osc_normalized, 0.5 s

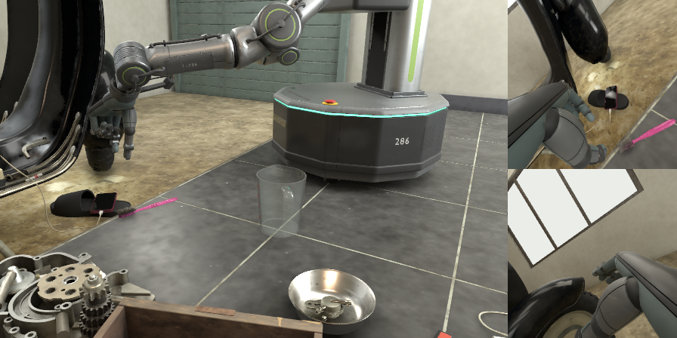R 662 -509 348, 85 45 -26, 52 -80 31, 114, tips 18 -13 147, 25 124 148, 5 125 149, -15 125 145, -33 123 122. L 792 250 185, 6 2 -100, -48 88 -1, 29, tips 18 -23 148, 18 -88 149, 7 -52 89, -12 -48 79, -26 -46 71. Camera 712 1261 485, -24 -91 -34, -97 26 1

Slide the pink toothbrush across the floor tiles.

[0.000, 0.000, -0.274, 0.000, 0.000, 0.000, -1.00, 0.000, 0.000, 0.000, 0.000, 0.000, 0.000, 0.000, 0.000, 0.000, 0.000, 0.000, 0.000, 0.000, 0.000, 0.000, -0.001, 0.001, -0.271, 0.000, 0.000, 0.000, 0.50, 0.000, 0.000, 0.000, 0.000, 0.000, 0.000, 0.000, 0.000, 0.000, 0.000, 0.000, 0.000, 0.000, 0.000, 0.000]
